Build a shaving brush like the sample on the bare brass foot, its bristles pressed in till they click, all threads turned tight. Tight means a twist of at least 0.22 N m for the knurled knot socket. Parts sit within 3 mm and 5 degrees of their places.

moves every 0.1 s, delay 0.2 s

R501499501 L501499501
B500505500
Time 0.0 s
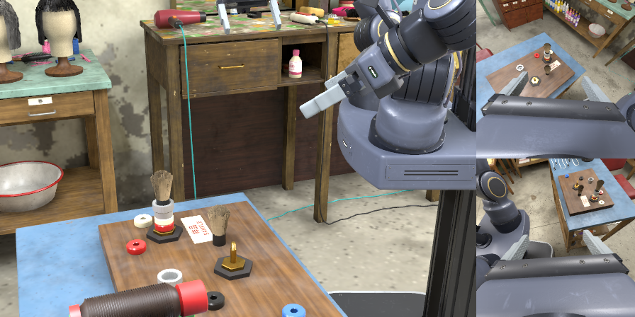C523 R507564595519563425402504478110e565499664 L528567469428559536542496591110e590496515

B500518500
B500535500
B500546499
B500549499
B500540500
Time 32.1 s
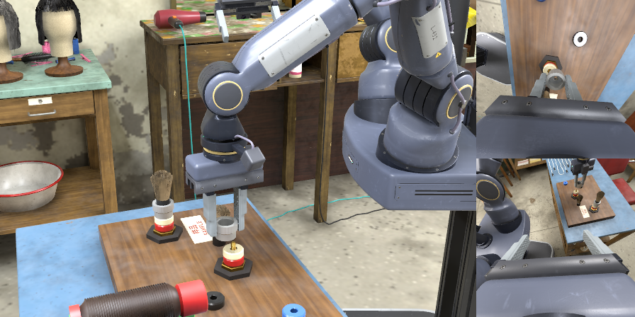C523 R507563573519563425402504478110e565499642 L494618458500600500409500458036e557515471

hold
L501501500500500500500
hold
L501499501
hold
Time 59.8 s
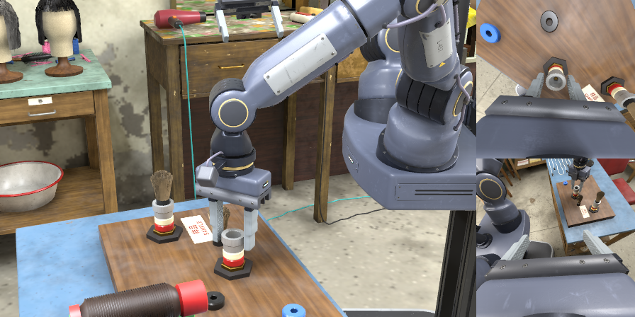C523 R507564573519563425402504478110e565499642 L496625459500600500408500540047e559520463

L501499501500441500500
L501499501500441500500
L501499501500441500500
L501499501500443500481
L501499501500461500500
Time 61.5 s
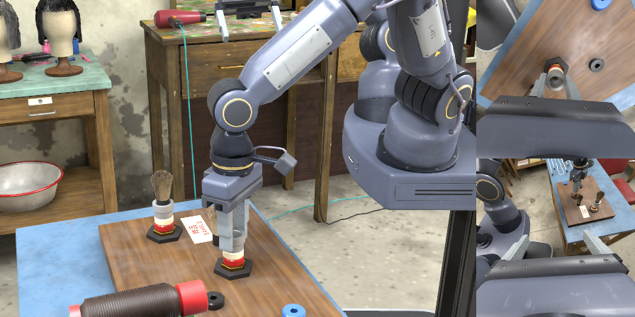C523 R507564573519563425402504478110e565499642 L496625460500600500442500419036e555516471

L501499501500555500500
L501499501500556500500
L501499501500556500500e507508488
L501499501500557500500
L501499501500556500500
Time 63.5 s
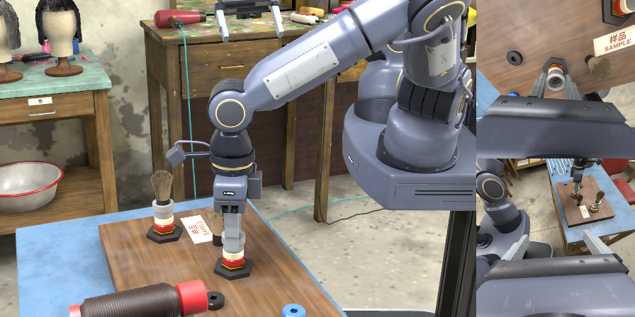C523 R507564573519563425402504478110e565499642 L496625459500600500510500600036e563525457

hold
hold
hold
L501499501500500500516
hold
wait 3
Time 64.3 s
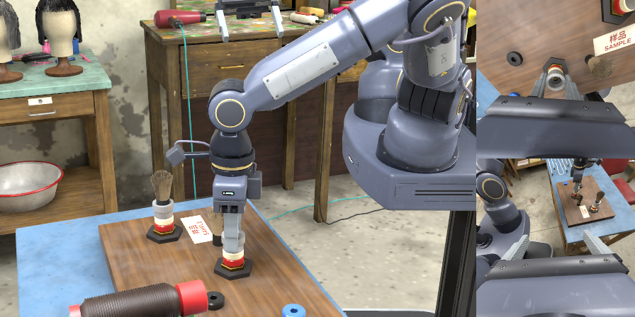C523 R507564572519563425402504478110e565499642 L496625459500600500510500600036e562525457

hold
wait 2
L501488500
L501476501500499501500
L501466505499497505500
L502466511499496510500
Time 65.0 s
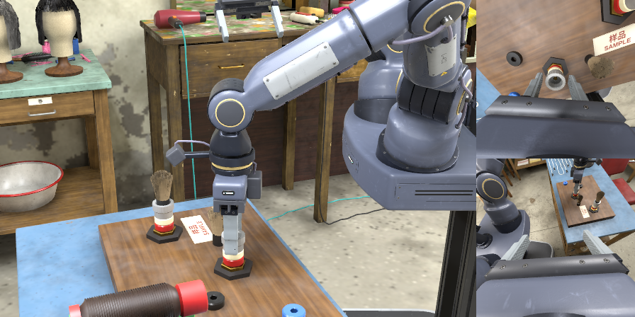C523 R507564572519563425402504478110e565499642 L496624459501600500510500600052e563525458

L503478515498494514500
L503493517498492517503
L502502517498491518500
L502503517498492518500
L502503517498492519500
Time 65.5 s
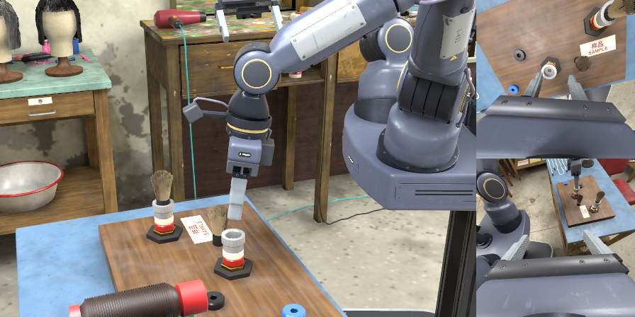C523 R507563573519563425402504478110e565499642 L496612465482598496501504600052e573513466

L503503517498492518500
L503502514498494515500
L501500511499496510500
L501500508500496508500
L502500507499496508500
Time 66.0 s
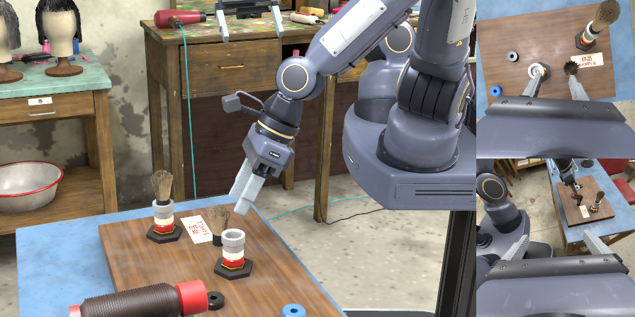C523 R507564573519563425402504478110e564499642 L497614472455588488486506599055e577505476

L503501508499496508503
L503501509499496509500
L502501509499495510500
L501500510499495512500
L501503512498494514500e493523469
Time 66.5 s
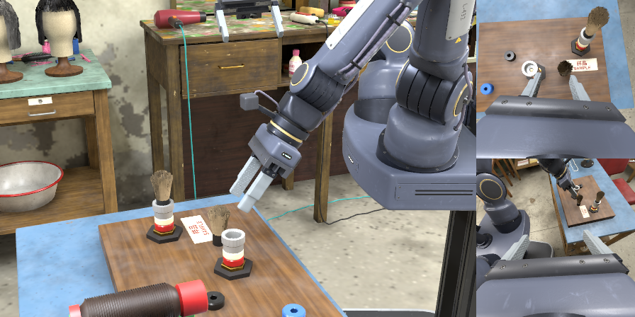C523 R507564573519563425402504478110e564499642 L498614477444581484479505598058e577504477

L502508514498493517500e483537457
L502517512499494514500
L501526509500496509500
L501524504
L502516501
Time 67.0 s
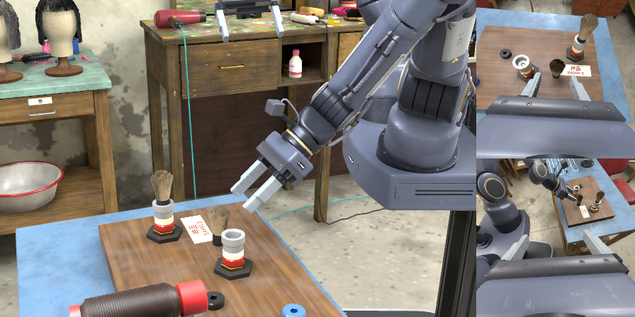C523 R507563573519563425402504478110e564499642 L499618483428565476468500595058e571518461

L502506500
L501502500
hold
hold
hold
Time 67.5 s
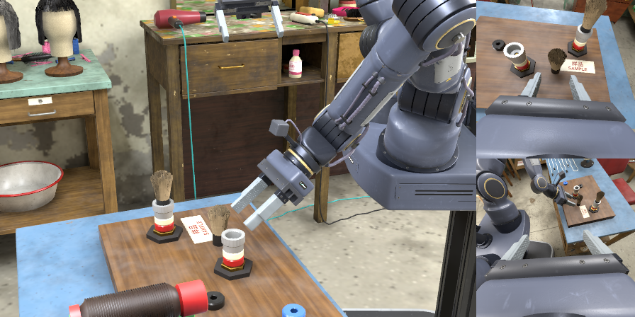C523 R507563573519563425402504478110e565499642 L499626484427563474467500594058e565530453

L492504497
L484509494499501501500
L478510492
L480508492
L484504494
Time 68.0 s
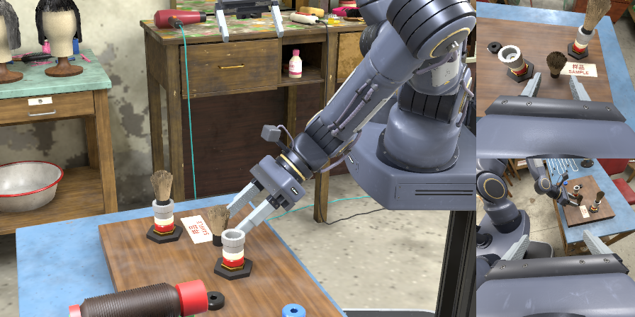C523 R507564573519563425402504478110e564499642 L494629482426563474467500595058e563532452

L490502497
hold
hold
hold
L501499500500500500460
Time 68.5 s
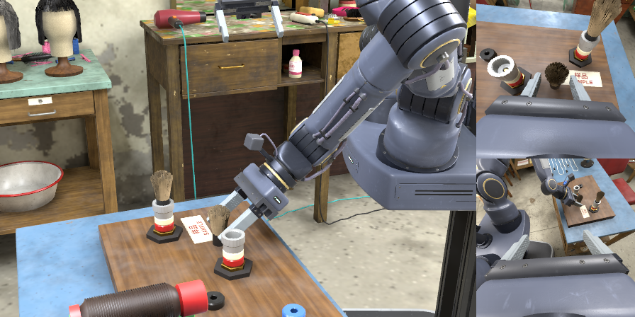C523 R507564573519563425402504478110e565499642 L488631480426563474467500595058e560536451

L501499500500500500460
L501499500500500500460
hold
hold
L500499501500500500473
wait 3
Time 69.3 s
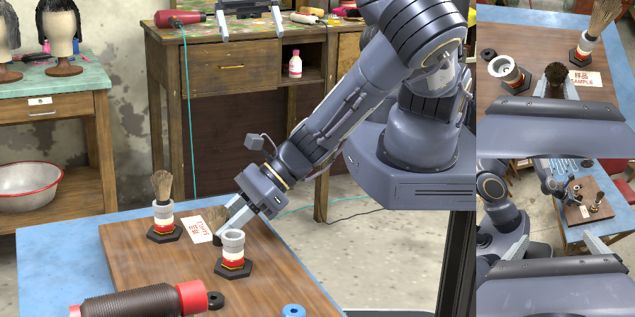C523 R507564573519563425402504478110e565499642 L488631479426563474467500595029e560535451

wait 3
L501488500
L502476500
L503461497500499500500
L505454490500497500500
L509462474500493500500
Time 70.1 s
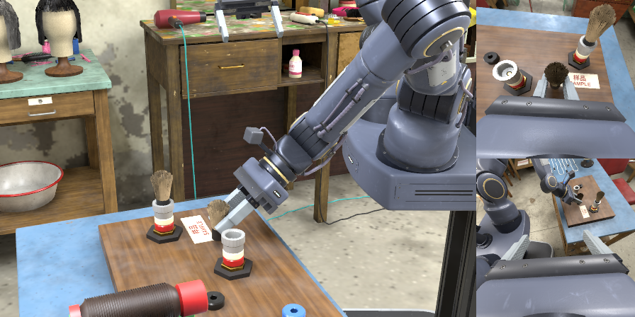C523 R507564572519563425402504478110e565499642 L488626479426563475467500595029e562530453

L514477459500490500500
L515491455500489500500
L513498462500491500500
L508502477500494501500
L504504490
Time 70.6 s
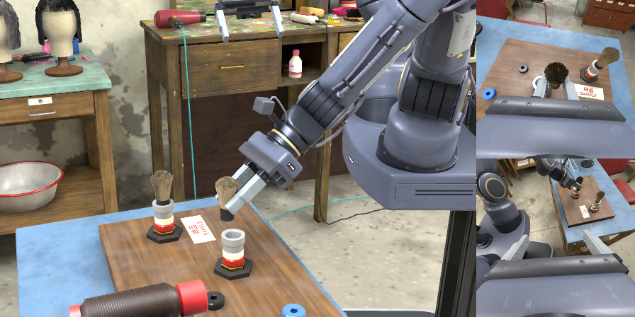C523 R507563573519563425402504478110e564499642 L493611465430563466456500590029e577512466

L502503498500499500500
hold
hold
hold
hold
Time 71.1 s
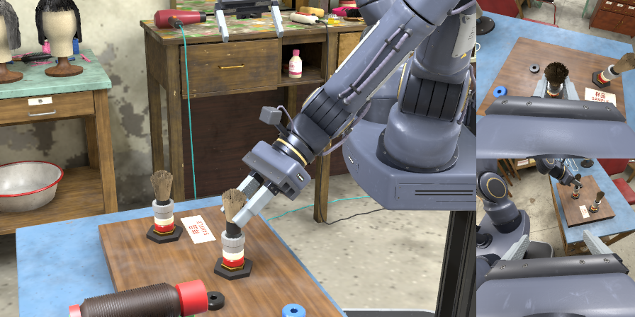C523 R507564573519563425402504478110e564499642 L495613459432563462451500587029e578513464

L501500501
L501501501
L501503501
L501504501
L501505501
L501505501
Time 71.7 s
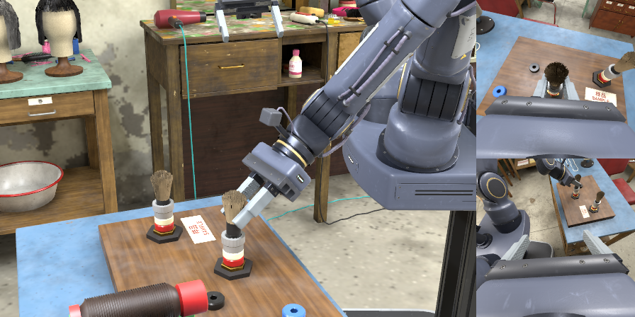C523 R507564573519563425402504478110e564499642 L495614459432563462451500587029e578514464

L501505501
L501505501
L501505501
hold
hold
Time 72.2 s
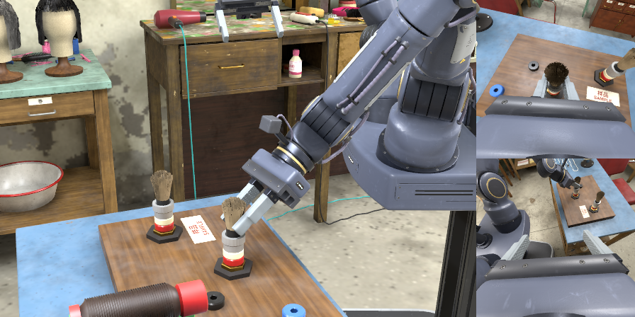C523 R507564573519563425402504478110e564499642 L495617459432563462451500587029e576516461

L501500501500500500523
hold
hold
hold
hold
hold
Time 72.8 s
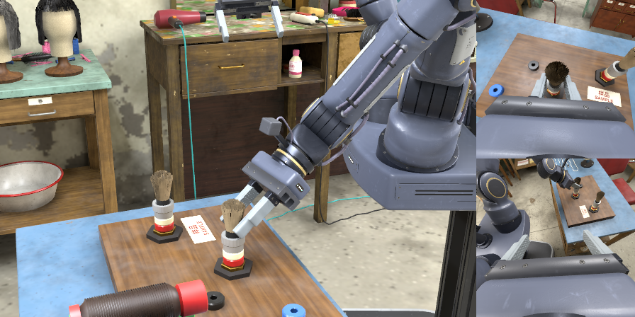C523 R507564573519563425402504478110e564499642 L495618459432563462451500587041e575518460

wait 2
L501491501
L501483501
L501472501
L501466501
L501467501
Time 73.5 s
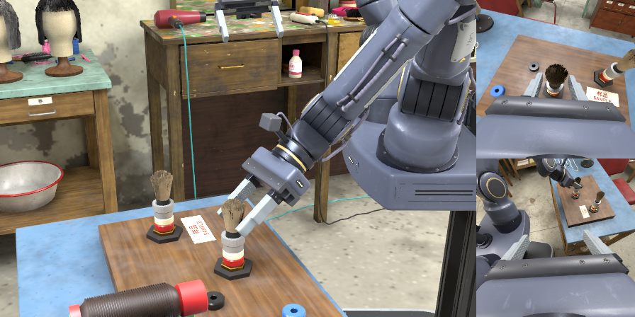C523 R507564572519563425402504478110e564499642 L494615459432563462451500587052e577515463

L501476501
L500487500
hold
L501499500
L501500500500500500460
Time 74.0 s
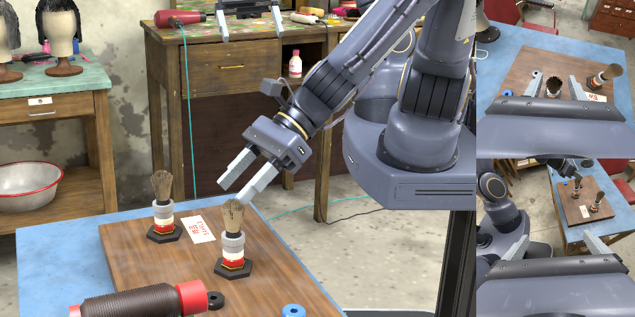C523 R507564573519563425402504478110e564499642 L494602459432563462451500587052e583504476

L501499500500500500460
L501499500500500500460
hold
L501499501500500500465
hold
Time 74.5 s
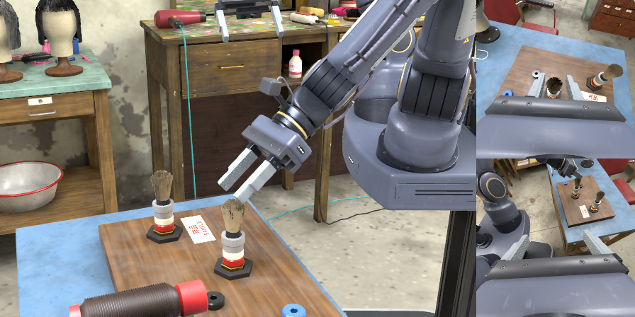C523 R507564573519563425402504478110e564499642 L494602459432563462451500587035e583503477

hold
hold
L502500500
L502504500
L501509501
L501510501
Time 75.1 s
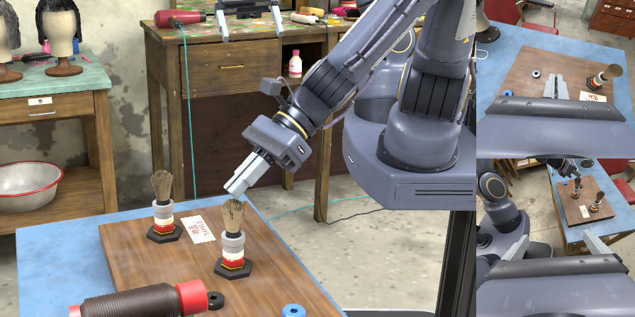C523 R507564573519563425402504478110e564499642 L495602459432563462451500587004e583503477

L501509501
L502512500
L502515500
L503517500
L503519501
